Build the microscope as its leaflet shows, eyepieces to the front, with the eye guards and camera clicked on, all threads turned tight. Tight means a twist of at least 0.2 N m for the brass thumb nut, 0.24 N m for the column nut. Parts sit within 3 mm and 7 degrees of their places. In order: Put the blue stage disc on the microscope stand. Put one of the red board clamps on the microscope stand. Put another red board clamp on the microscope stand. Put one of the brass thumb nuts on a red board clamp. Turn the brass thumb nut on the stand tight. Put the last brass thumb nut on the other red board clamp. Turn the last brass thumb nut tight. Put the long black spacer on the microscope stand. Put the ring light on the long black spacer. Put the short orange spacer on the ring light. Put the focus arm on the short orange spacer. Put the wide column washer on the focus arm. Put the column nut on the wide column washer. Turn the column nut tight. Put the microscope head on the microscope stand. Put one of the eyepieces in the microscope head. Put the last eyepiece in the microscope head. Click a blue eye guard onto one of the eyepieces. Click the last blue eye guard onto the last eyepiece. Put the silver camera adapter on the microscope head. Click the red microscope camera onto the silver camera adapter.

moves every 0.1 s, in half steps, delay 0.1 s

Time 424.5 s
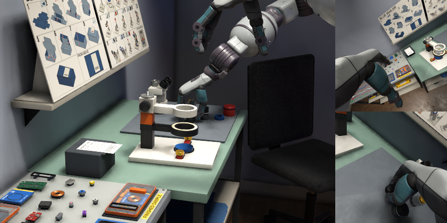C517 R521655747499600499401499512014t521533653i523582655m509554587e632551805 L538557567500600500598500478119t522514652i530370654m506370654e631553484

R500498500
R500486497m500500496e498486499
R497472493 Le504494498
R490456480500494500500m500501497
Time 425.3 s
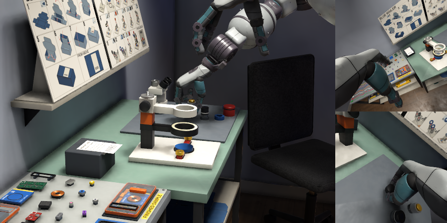C517 R518644740500600500400500505014t521533653i523582655m509555580e629544803 L538557567500600500598499478119t522514652i530370654m506370654e632552484

R458418415500468500500e455448460
R454416410500464500500
R452416409500464500500
R451420408500462500500e451466452
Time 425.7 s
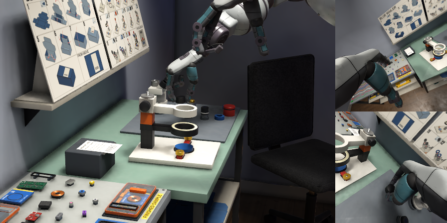C517 R509628724500600500401500484015t521533653i523582655m509556579e620534795 L538557567500600500598499478119t522514652i530370654m506370654e631553484

R452422406500462500500e445472446
R450424405500462500500e447478444
R451430403498462499500e443494442
R450434402497464500500e444500440
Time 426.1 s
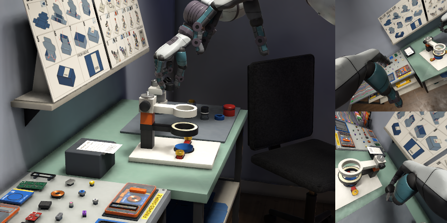C517 R499611704500600501409500458015t521533653i523582655m509556579e609528784 L538557567501600500598499478119t522514652i530370654m506370654e632552484

R449438404499468502500
R454454410500474500500
R458466418500478500500e448514435
R464490430500484500500e458512442 Le500500500
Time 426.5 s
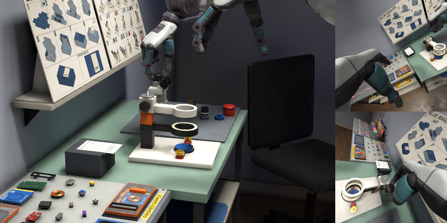C517 R489599685500600500421500439015t521533653i523582655m509556579e597529771 L538557567500600500598499478119t522514652i530370654m506370654e632552484

R471512445499490502500e463518451
R485536469e479524475
R491534489e491516491
R500528500
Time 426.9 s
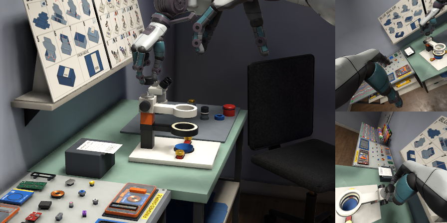C517 R483600673500600500427500432015t521534653i523582655m509556579e590533761 L537557567500600500598500478119t522514652i530370654m506370654e632552484

hold
hold
hold
R500500500
